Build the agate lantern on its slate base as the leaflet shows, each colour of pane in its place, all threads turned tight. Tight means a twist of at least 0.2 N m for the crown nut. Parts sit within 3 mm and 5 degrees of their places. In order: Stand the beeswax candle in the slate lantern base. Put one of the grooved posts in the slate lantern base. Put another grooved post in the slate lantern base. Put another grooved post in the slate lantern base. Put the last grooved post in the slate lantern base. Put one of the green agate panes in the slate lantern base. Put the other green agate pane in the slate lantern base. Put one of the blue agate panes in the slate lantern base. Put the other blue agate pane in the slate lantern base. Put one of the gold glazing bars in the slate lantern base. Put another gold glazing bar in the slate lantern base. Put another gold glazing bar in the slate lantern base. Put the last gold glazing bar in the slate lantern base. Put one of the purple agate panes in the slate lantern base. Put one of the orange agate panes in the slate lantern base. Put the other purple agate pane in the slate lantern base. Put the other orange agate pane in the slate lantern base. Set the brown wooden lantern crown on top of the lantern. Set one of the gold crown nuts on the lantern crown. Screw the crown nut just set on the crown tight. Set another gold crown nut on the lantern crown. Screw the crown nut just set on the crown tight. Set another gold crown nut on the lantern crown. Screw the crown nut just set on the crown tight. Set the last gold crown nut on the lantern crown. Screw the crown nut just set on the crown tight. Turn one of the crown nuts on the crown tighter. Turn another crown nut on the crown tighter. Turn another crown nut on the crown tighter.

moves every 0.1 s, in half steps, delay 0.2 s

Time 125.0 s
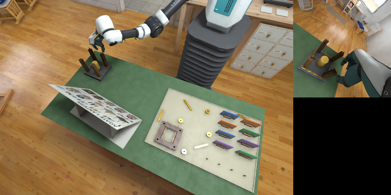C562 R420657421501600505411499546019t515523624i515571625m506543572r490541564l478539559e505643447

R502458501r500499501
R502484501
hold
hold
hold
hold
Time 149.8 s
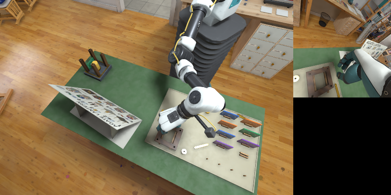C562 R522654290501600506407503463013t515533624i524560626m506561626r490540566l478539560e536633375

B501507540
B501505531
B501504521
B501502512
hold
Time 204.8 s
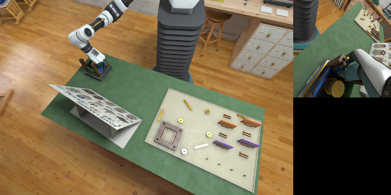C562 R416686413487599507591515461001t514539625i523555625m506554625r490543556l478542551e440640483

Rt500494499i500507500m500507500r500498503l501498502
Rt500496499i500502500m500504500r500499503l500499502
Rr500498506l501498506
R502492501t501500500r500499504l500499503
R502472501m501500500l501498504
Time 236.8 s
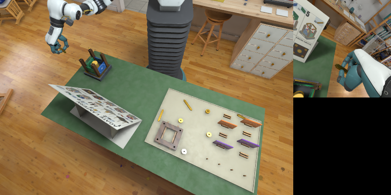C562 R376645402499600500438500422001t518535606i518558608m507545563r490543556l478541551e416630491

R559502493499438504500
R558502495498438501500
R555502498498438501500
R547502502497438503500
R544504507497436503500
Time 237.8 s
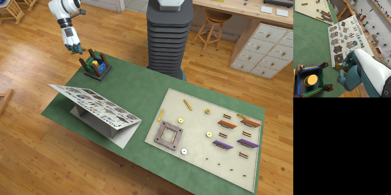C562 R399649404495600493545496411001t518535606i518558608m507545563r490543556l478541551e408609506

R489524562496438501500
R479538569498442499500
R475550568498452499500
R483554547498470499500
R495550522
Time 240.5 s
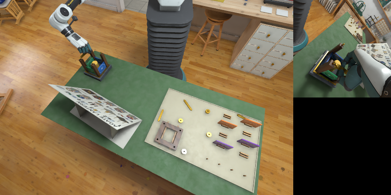C562 R395670423497599487590497457001t518535606i519557608m507545563r490543556l478541551e408613507

R503498505504502499500
R503500503509502497500
R504502499510500495500
R502502499
R502500501502500499500
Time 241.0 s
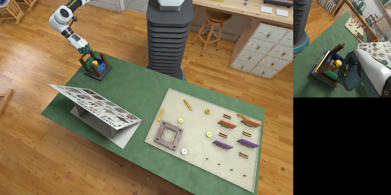C562 R395671423499600491590497456001t518535606i519557608m507545563r490543556l478541551e409616505

hold
hold
hold
R504514501498500506500
R504534501496502507500
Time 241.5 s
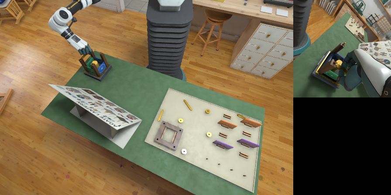C562 R395672423500600494590497456001t518535606i519557608m507545563r490543556l478541551e410620503

R503542503496502501500
R501540502495500494500
R502532501495500490500
R502524501493500488500
R503512503494500492500
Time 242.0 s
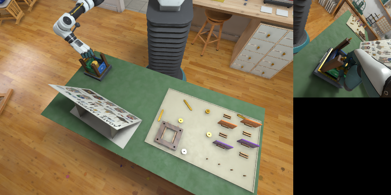C562 R395682423501600490589495456001t518535606i519557608m507545563r490543556l478541551e412624503

hold
hold
hold
hold
hold
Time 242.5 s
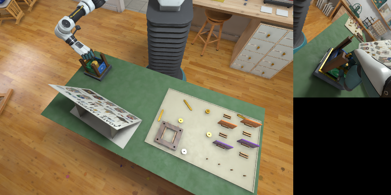C562 R395685423506599487589489456001t518535606i519557608m507545563r490543556l478541551e413627502

hold
R504494501
hold
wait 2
R503498503
R503502503
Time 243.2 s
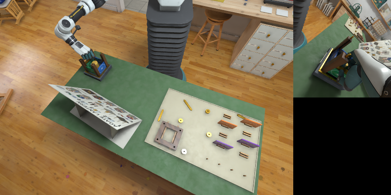C562 R395685423506599487589489456001t518534606i519557608m507545563r490543556l478541551e413627502

R504506501
R504508501
R503504503
R503500503
hold
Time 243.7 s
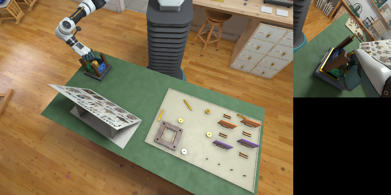C562 R395687423506599487589489456001t518534606i519557607m507545563r490543556l478541551e413628502

R504496501
hold
hold
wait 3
R503496503t501505498i500495498
Rt500501500i500499500
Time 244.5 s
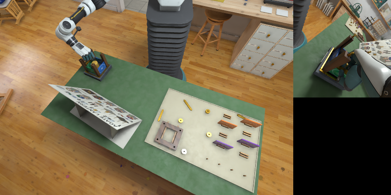C562 R395687423506599487589489456001t518534606i519557607m507545563r490543556l478541551e413629502

Rt500498500i500501500
Rt500496500i500504499
Ri500503499
Ri500502500
R502486501t500501500i500502500m500499504r500499502l500499503
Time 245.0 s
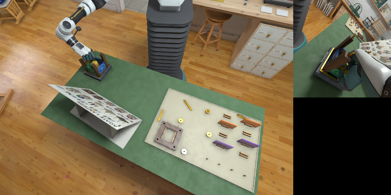C562 R395687423506599487589489456005t518532606i519560607m507545563r490543556l478541551e413628502

R502456501t500501500i499502500m500498507r500498506
R502424501i499501500m500498508r500498504l501497504
R504394501m499500506r500497504l501499505
R503386503m499501504r500499505
R503402503
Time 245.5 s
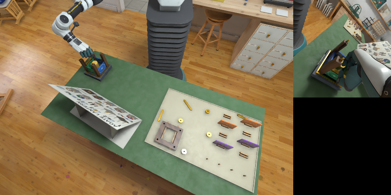C562 R395676423505599487589489456006t518532606i518562607m507542571r490541560l479539555e411623504

R504432501m500500502l500500502
R502466501r500500502
R501488502m500500501
hold
hold
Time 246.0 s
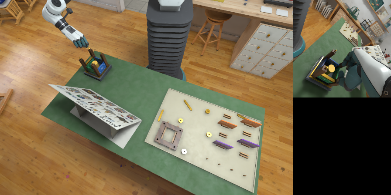C562 R395658423505599487589489456006t518532606i518562607m506543574r490540566l479539559e407607506

B500501502
B502506510
B504514523
B507523537
B509531550
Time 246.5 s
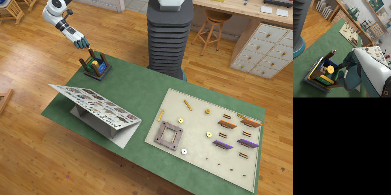C562 R398658420506599487590489458006t518531606i518562607m506543574r490540566l479539559e408607504

B510537560
R506496500 B510541568
B511543571
B511545574
B511543570
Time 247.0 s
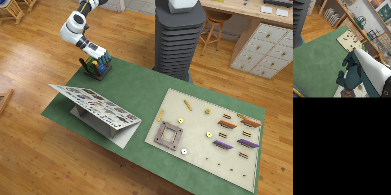C562 R439658386508599489597489478006t518532606i518562607m506543574r490540566l479539559e427607475

B510539564
B509533555
B507526543
B505518531
B503509516
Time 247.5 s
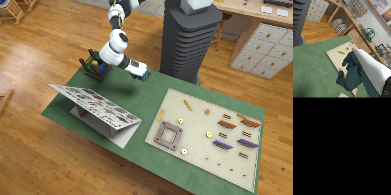C562 R491658361511599491599490501006t518532606i518562607m506543574r490540566l479539559e461607442

hold
hold
hold
hold
R508492502500502500500t500499500i500501500
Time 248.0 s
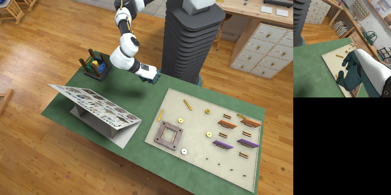C562 R499658357511599492599489505006t518532606i518562607m506543574r490540566l479539559e469607436

R510482488500514500500
R515472473501528502500
R524476457501544502500
R532488449501556502500
R537500449501562502500
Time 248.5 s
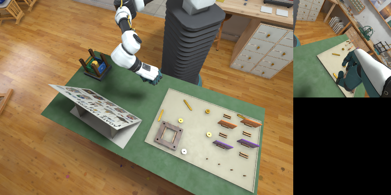C562 R501655353509599491599490491008t518531606i518563607m506543574r490540566l479539559e469607436

R540506452501564502500
R542512459502564501500
R543516461502566501500
R544518465502566501500
R547520469500564500500
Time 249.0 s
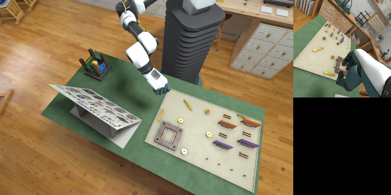C562 R510656341502600491578493438008t518531606i518563607m506543574r490540566l479539559e470612436

R547522475502564501500
R548526479502566501500
R549526484502564501500
R552530487502564501500
R552532493504566501500
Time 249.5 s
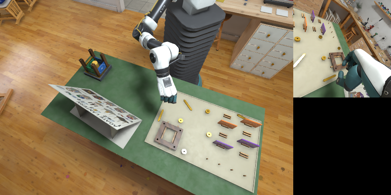C562 R522663333498600494530494405008t518531606i518563607m506543574r490540566l479539559e489642431

R553534497504566501500
R554536502502564501500
R555540506502564499500
R557542513502564499500
R559544518502564499500
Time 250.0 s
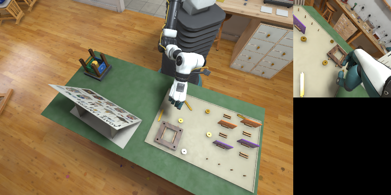C562 R536672331498600497472497404008t518531606i518563607m506543574r490540566l479539559e525660426

R560550523502564499500
R561556527502564499500
R558564530501560498500
R555572534501554498500
R535572523500536500500
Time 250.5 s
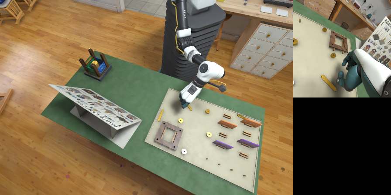C562 R551686336499600500423500436008t518531606i518563607m506543574r490540566l479539559e552662428

R514562510500514500500
R501548504
R499532504
R501514502
hold
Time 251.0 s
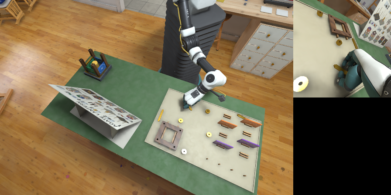C562 R557703340500600500411500454008t518531606i518563607m506543574r490540566l479539559e560662430

hold
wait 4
R500496500
hold
hold
hold
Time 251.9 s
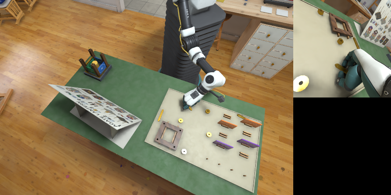C562 R557704340500600500412500453008t518531606i518563607m506543574r490540566l479539559e560662430

R499498502500502500500
R499498504500504500500
R499500504
R499502502
R499506502
R501506502
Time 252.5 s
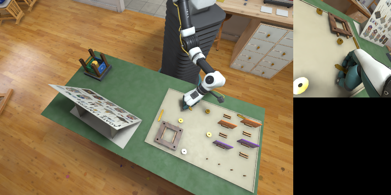C562 R557705340500600500411501455008t518531606i518563607m506543574r490540566l479539559e560661430

hold
R501496502t499500500
Ri499500501
hold
Ri499501501
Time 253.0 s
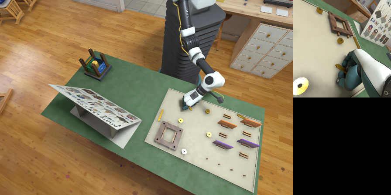C562 R556705340500600500411500455008t518531606i518563607m506543574r490540566l479539559e560661430

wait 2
Rt500505500i500496500
hold
Ri500495500
Ri500495500
Rt500497500i500498500
Rt501499499i501498499m500500499r500500499
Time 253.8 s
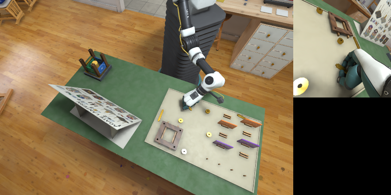C562 R556705340500600500411500455002t517535606i518560608m506543574r490540566l479539559e560661430

Rt501503497i501496497m500500497r500500497l500500498
R503498503t501507496i501494496l501500497
Rt501506497m500500497r500500497
R501498502t500506498i501493497m500500497r500500497l501501497
Rm500500497r500500497
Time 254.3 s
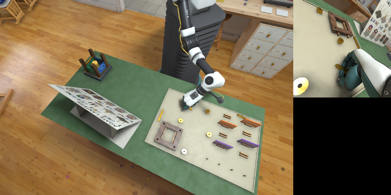C562 R556706340500600501411500455001t518534605i519558607m506543572r490540564l479539558e560661430

Rm500500497r500500497l500500498
Rm500500497r500500497l500500498
hold
Rt500507497m500500497r500501498l500501498
hold
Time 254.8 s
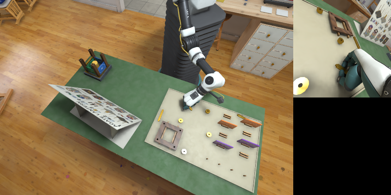C562 R556706340500600500411500455001t518534606i518558607m506543567r491540559l479540554e560661430

hold
R501490502m500501498r499501499l500501499
R501484502
R499478502
R499474502m500501499r500501499l500501499
R501458502
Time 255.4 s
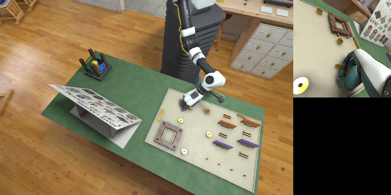C562 R557704340500600501411501455001t517535606i518558607m506544563r490541557l478541552e560661430

R501444502
R501436502r500501499
R499442502
R499460502
R501484502
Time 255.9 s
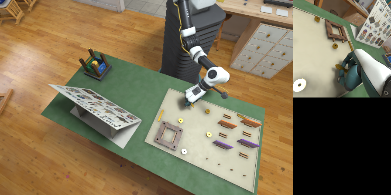C562 R557692340500600500411501455002t517535606i518558607m506545562r490542556l478542551e561660429

R501496502
hold
B500500499
B499498492
B496495480
B493491466
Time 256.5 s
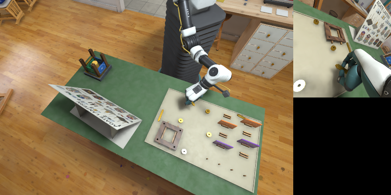C562 R556689340500600501411500455002t517535606i518558607m506545562r490543556l478542551e561660428

B490488453
B488486441
B486484433
B485483428
B484482426
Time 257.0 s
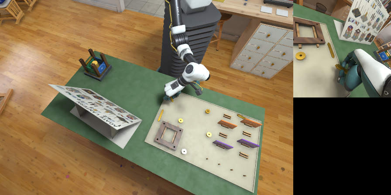C562 R523689349500600500404501471002t517535606i518558607m506545562r490543556l478542551e544660433

B485482427
B486484434
B487486440
B490488450
R504494501499502502500 B493491463
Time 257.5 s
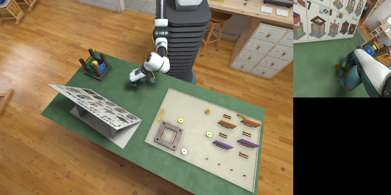C562 R474690373501600500400501497002t517535606i518558607m506545562r490543556l478542551e517660449

B496494477
hold
hold
hold
hold
